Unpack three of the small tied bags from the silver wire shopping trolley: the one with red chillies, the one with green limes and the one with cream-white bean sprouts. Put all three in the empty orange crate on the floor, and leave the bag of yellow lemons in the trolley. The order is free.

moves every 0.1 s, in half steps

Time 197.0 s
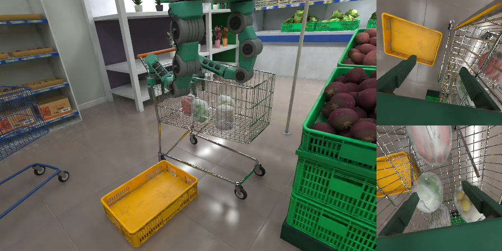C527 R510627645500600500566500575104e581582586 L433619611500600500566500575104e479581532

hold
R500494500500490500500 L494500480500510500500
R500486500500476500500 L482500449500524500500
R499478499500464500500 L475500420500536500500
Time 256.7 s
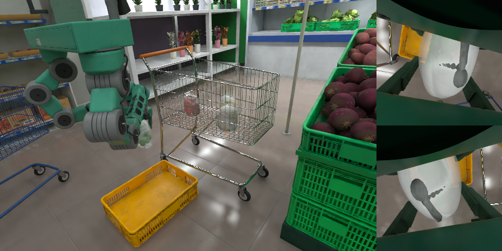C527 R418648530489599507564501577089e425599433 L407647541505599485437492423088e325601503

R468572472507504507500 L491582452
R467574471 L491582449494502494500
R466576469506504506500 L489584448494504494500
R467576471507504504500 L491584449
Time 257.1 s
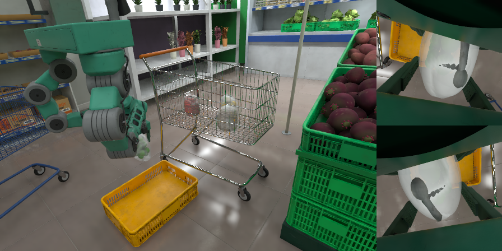C527 R414666522489599508565501576089e425602423 L403665532505599484435491425088e316605500

R467574471509504506500 L489582451494504494500
R467574471507504507500 L489582451
R468572472506504506500 L491582449496504496500
R468574472506504506500 L491584452497504494500
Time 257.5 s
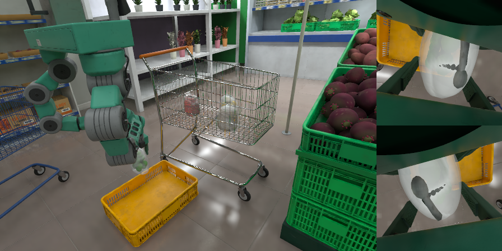C527 R409684513489599509567501574089e426604415 L398683523505599484433491426088e309606500

R468574475507504504500 L492584453
R470574476507504504500 L491582455496504496500
R470576476506504506500 L492582456
R473578479506504506500 L494584458496502496500
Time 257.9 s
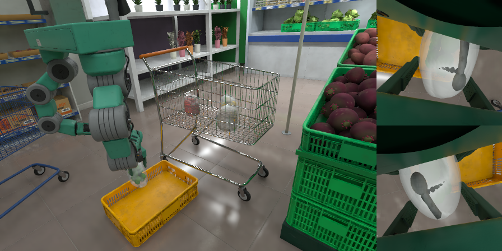C527 R405702504489599509569501573089e428607411 L394701515504599484431491428088e305607503

R473578482 L495584459
R474580483 L495586462
R474580486507504504500 L495586465496502496500
R476580488 L497586466
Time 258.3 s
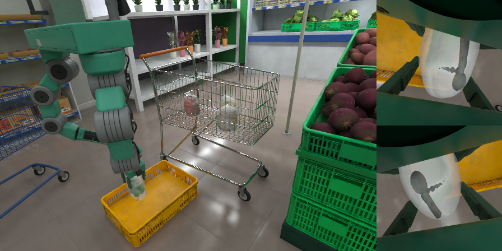C527 R401721497489599510570501572089e430610412 L391720508505599483430491429088e306610507

R479582490 L499586469
R480584495 L501588473
R482586499 L501592476
R483584500 L504590479
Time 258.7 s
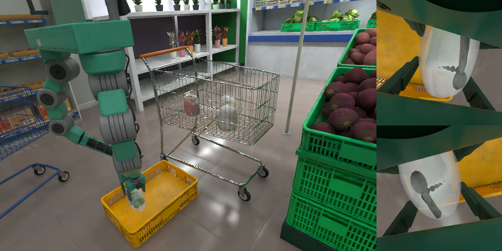C527 R399741492489599510570501572089e429614418 L388740504505598483430491429088e313615511

R485584505 L505590483
R486578509 L507584487
R489572512 L510576490
R490560516 L511564494
